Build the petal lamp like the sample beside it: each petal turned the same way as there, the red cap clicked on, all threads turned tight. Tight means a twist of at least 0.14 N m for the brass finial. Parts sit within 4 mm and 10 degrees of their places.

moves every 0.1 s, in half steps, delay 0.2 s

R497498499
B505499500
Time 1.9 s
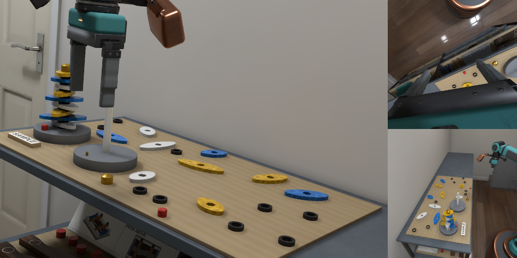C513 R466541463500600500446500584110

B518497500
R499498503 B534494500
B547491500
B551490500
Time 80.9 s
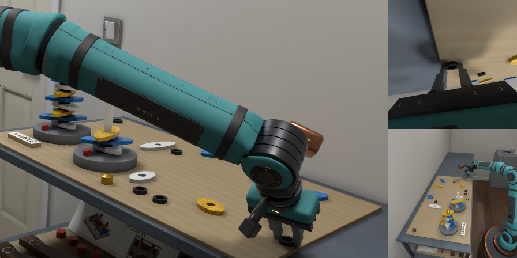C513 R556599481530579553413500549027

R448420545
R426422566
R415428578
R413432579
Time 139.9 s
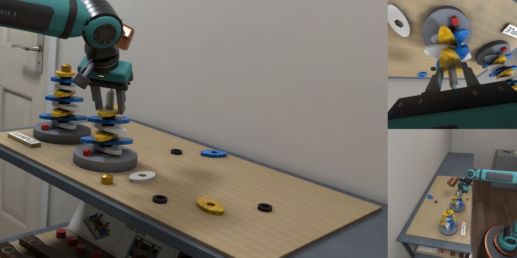C513 R461569570510586549402500521058

R499492498
R497470492
R494446480499500498500
R489436445497502499500
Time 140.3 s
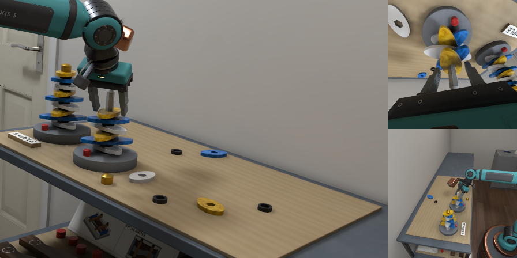C513 R461568570510587549402500521058

R482444409496502500484
R493466381492502503500
R511490372491502501500
R540520381489502502500
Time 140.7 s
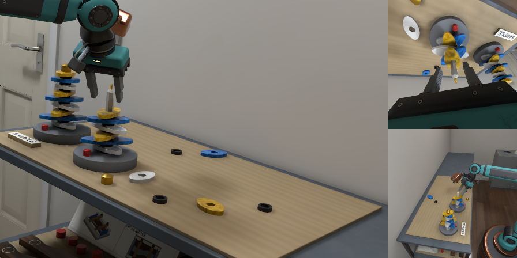C513 R459559560511587548402500522042

R563544398489504502500
R581564415489504502500
R589574424489504502500
R591576427489502502500
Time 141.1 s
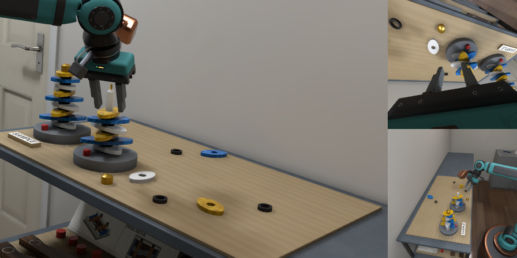C513 R468564538510590542403500523042

R591576430489502502500
R592576432489502502500
R589574436491504501500
R578564443491504501500
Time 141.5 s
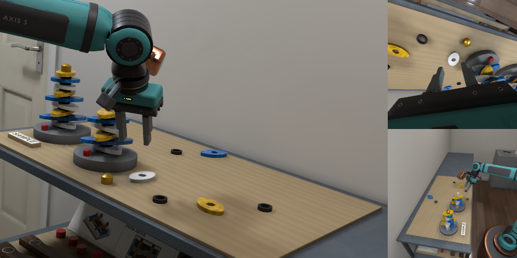C513 R484577526509592537403500525042

R561550454
R535528473
hold
R501500497
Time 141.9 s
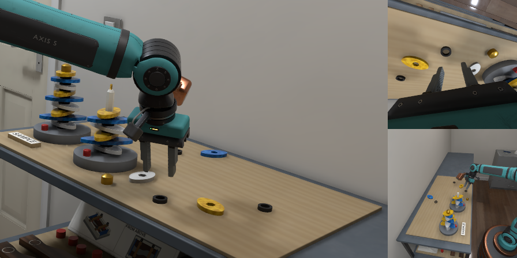C513 R496587517509594534403500526042

hold
hold
R500528500
R503556501
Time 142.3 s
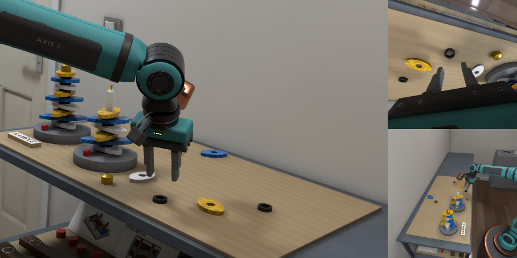C513 R496588517509594533403500526042

R503572501
R500560500
hold
hold
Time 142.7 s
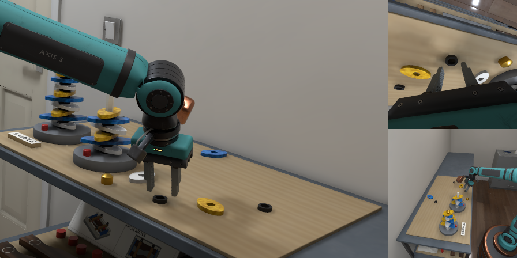C513 R497597517509594533404500526042

R497500499500500500476
hold
hold
hold
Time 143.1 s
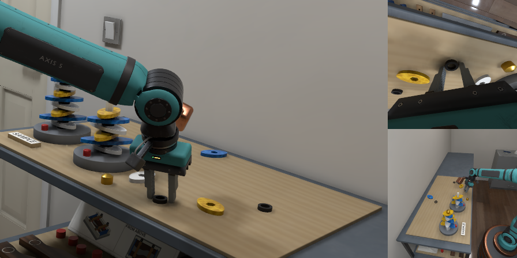C513 R497599517509594534403500526029

R497494502
R493470504
R489440512
R476410532
R462396553500502500500
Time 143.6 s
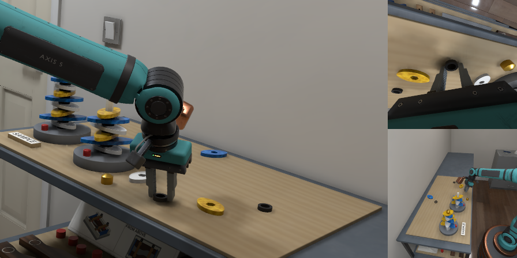C513 R496596517509594533404500526028

R451392572
R447394577500502500500
R444394579500502500500
R444398579
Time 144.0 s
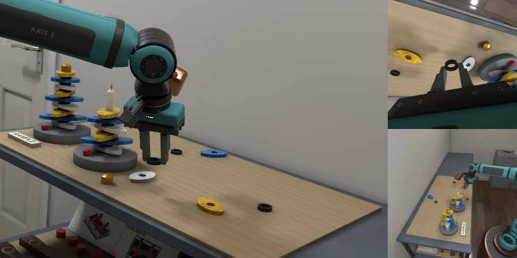C513 R489577528509594533404500527028

R444396579502504499500
R445396578
R445396578
R445398578501502502500
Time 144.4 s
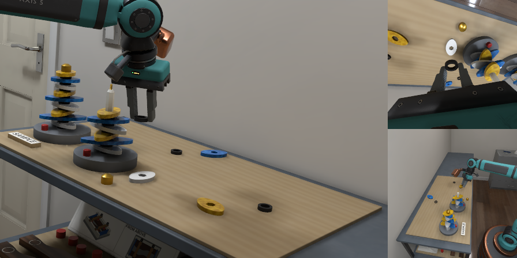C513 R481562540510594532404501529028

R444398579501502502500
R443406582501504502500
R439442587
R439488587502504499500
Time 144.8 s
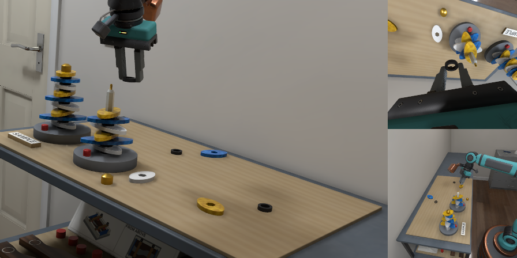C513 R471542556511594532405500531028

R452544569
R467576545
R484586520
R492572505
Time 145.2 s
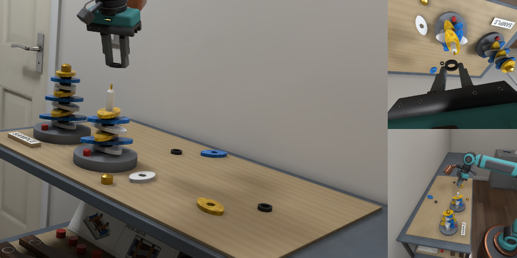C513 R463543569512594532405501533028

R497542499
hold
hold
hold
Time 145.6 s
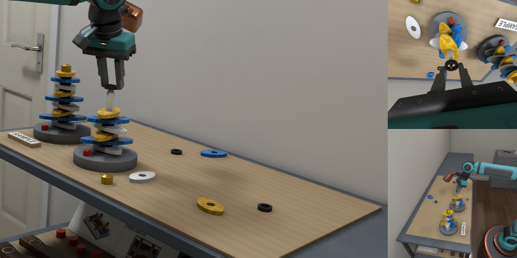C513 R461555570512594533405500533028

R498502497
R498506497
R498508497
R499506498
hold
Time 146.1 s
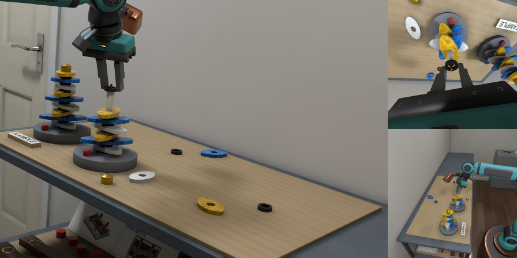C513 R461556570511594532405500532028

R499500498
hold
hold
R499516498
R499536498
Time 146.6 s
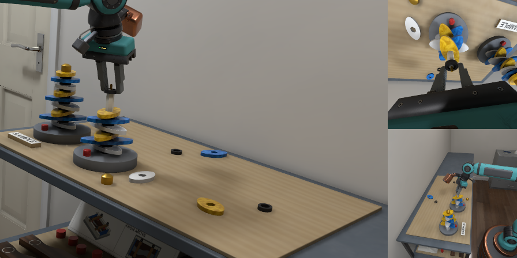C513 R461557570511594532405500532028

R499552498
R499552498
R497536499
R497520499500500500513
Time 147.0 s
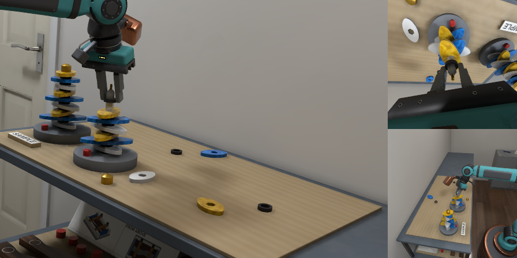C513 R461565570511594532405500532028

hold
hold
hold
R497496495500500500516
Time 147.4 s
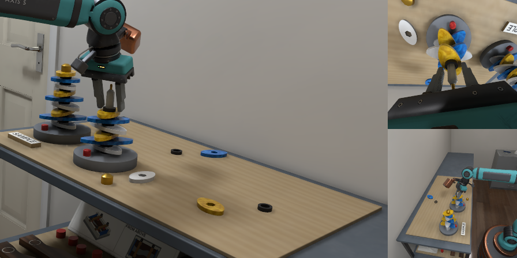C513 R461567570511594532405500532041

R493480478
R485462455
R478444429
R474442407502502499500
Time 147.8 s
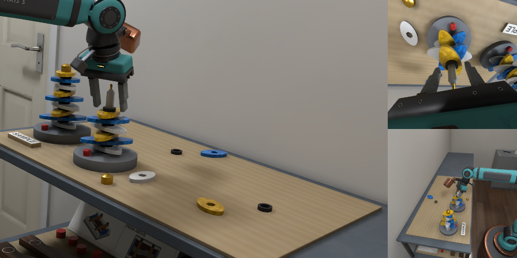C513 R461566568511594532405500532057

R483468392506506498500
R497504388512510497500
R523544407517516494500
R550570433521520492500
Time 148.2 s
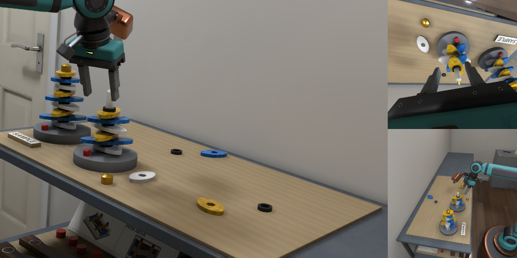C513 R457559550513593536406500535057

R573584470523522488500
R587588499523522488500
R593584519522522486500
R592582529522520486500
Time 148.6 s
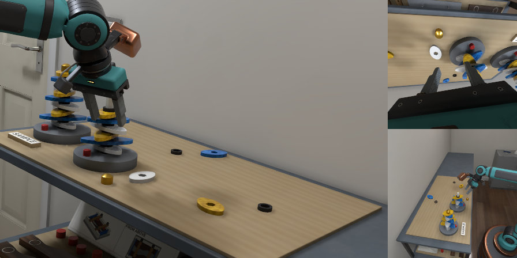C513 R468572542523586546411500546057

R579568528517518486500
R563554524514514489500
R537530514509510492500
hold
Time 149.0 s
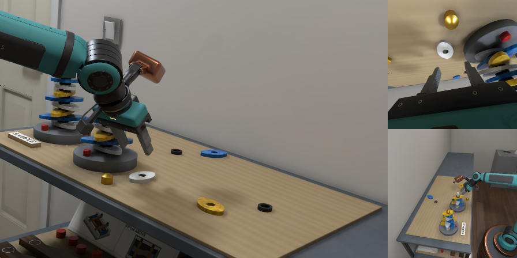C513 R483585546535578552417500556057

hold
R498498501500500500500
R498498501
hold
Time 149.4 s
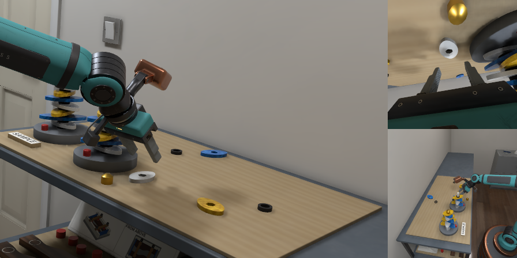C513 R485587547537576553418500558057

R497502499
R500528500
R502556499
R503568501
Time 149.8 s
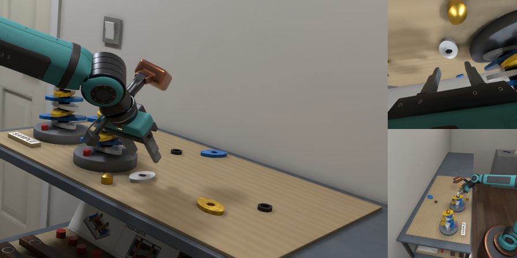C513 R485587547537577553418500557057

R502560499
hold
hold
R497500499
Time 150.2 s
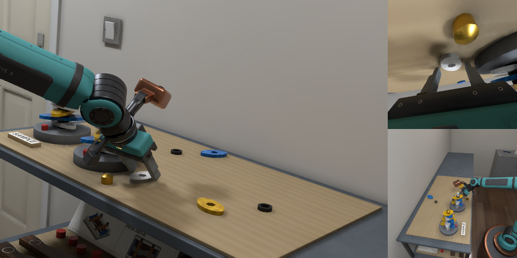C513 R486598547537577553418500557057

R497500499500500500476
hold
hold
hold
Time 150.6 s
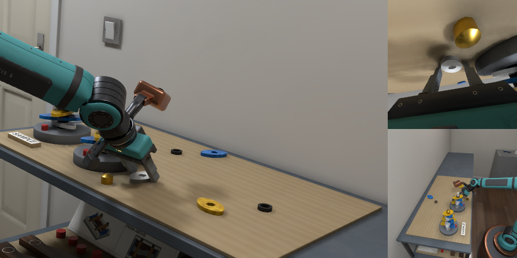C513 R486599547537576553418500557045

R497484499
R497456499
R497418502500496500500
R490388506500492500500
R484372515500482500500
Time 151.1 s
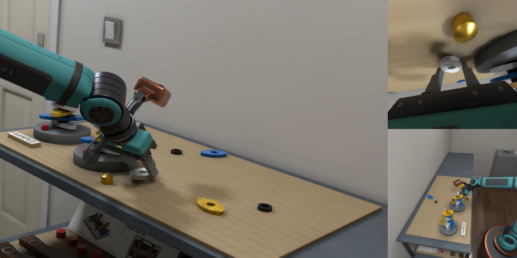C513 R486593547537577553418500557045

R473370524500472500500
R465376534500462500500
R460388538500456500500
R457398540500454500500
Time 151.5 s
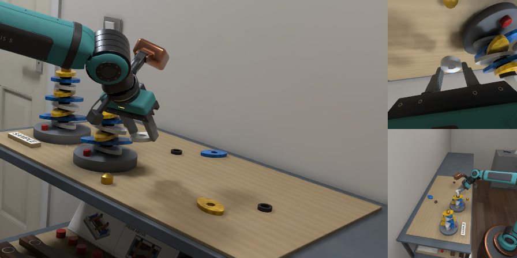C513 R482571551529577557410500545045

R457402540503452501500
R457404540503452501500
R458408539501452502500
R459418536501452502500
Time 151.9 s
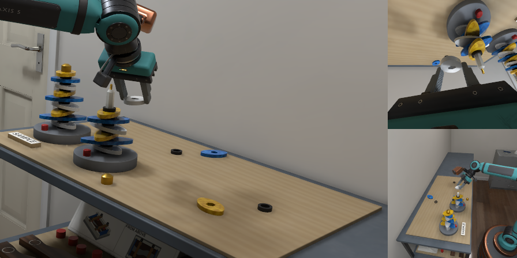C513 R475555557514577562402501521045

R461432532501452502500
R465452527501452502500
R469470522501452502500
R471490518501452502500
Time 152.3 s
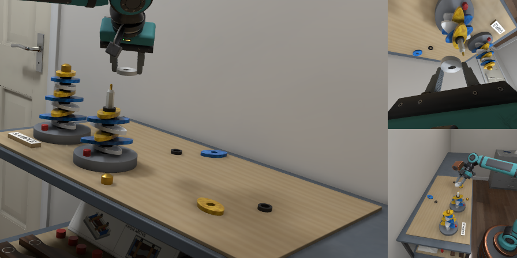C513 R469542563496577564400501493045

R475506513501452502500
R479516511500452500500
R479520508500452500500
R479522508500452500500
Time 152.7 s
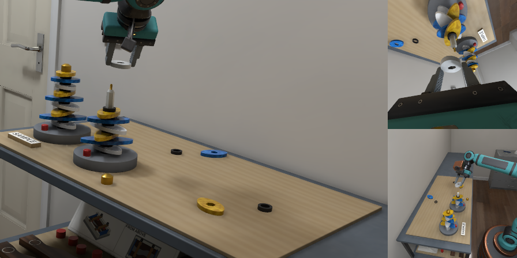C513 R464541567475577559408500461045

R479522508501452502500
R481526507499454503500
R483532506498458501500
R486542504498468501500
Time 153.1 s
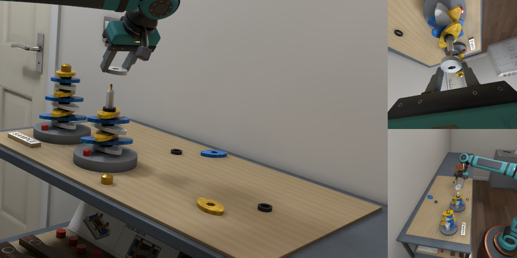C513 R460545569459576550423501436045

R491548501500482500500
R494542499
R497526499
hold
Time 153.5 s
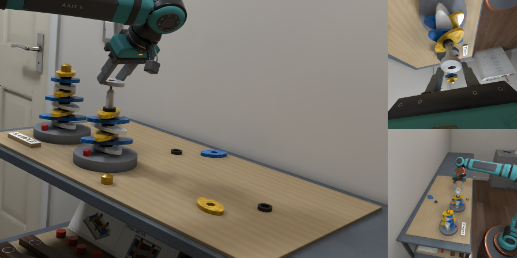C513 R459552569452576543433500426045

hold
hold
R499500498
R499504498
R499506498
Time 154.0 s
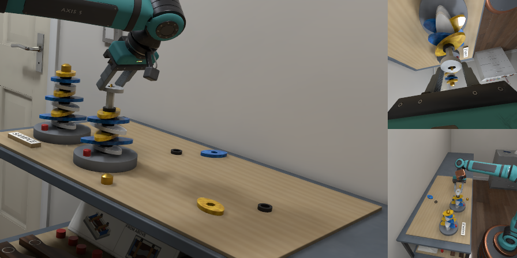C513 R459555569452576543433500426045

R497506499
hold
hold
hold
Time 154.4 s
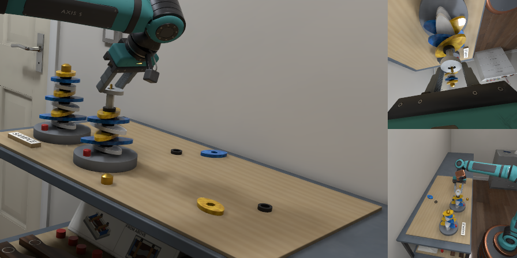C513 R459556569452576543433500426045

R499514498
R499528498
R499540498
R497538499
R497530499
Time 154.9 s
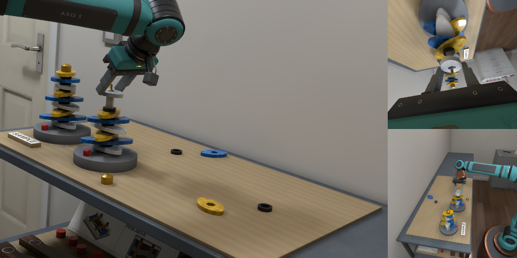C513 R459559569452576543433500426045

R497518499500500500513
R499506498
hold
hold
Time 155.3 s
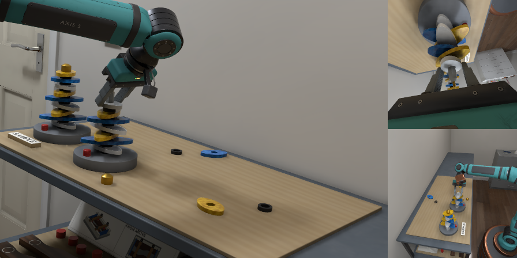C513 R459564569452576543433500426058

R499494498
R506470494
R513440487
R524406478499498498500
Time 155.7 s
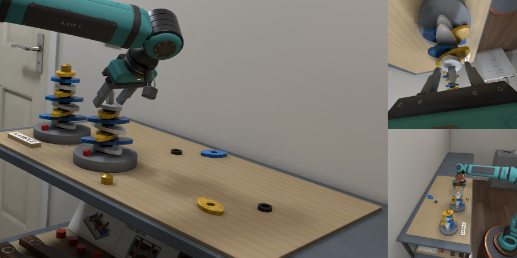C513 R459564569452576543433500426058

R534394468498496497484
R558422458493490493500
R580468447489484486500
R599516439485478481500
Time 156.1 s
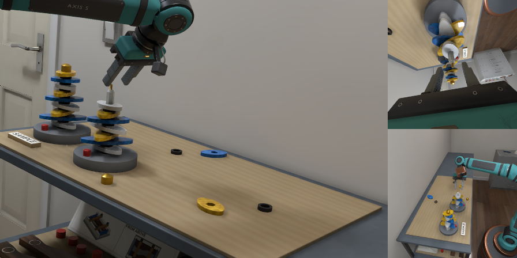C513 R464549565452577542434500425041

R608544435484474479500
R611558436486474478500
R613562435485474476500
R611564436487474475500
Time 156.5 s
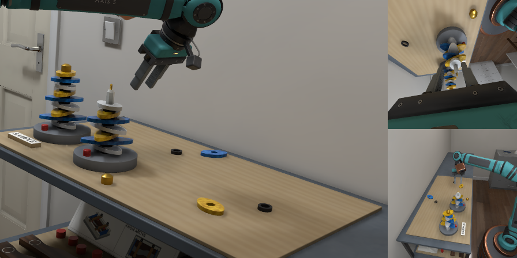C513 R481551555456585529445500417042

R612562438487474475500
R614562437487474475500
R615562438488474474500
R614562437490474473500
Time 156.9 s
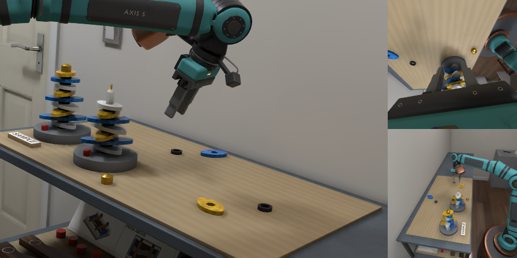C513 R503564542467593515460501408042

R613562439492474472500
R615560438492474472500
R616562440492474472500
R616560440494474473500
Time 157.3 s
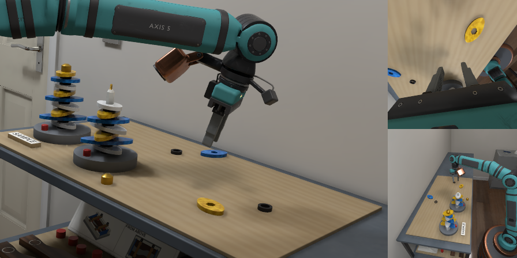C513 R521573533478597507473501404042

R613558442494474473500
R596550450497478476500
R577540460496482479500
R545522478
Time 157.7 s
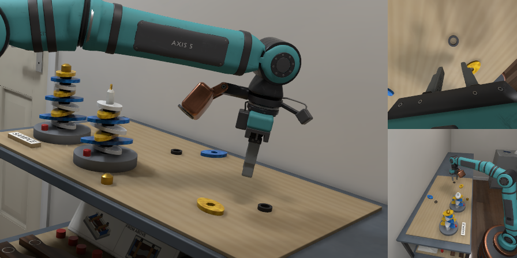C513 R543585521494600501490501400042

R520508490
hold
hold
hold
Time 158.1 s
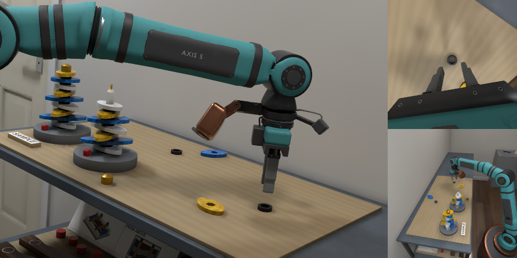C513 R549589518500600500495500400042

hold
hold
R497498502
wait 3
R500526500
R501556502
R501572502
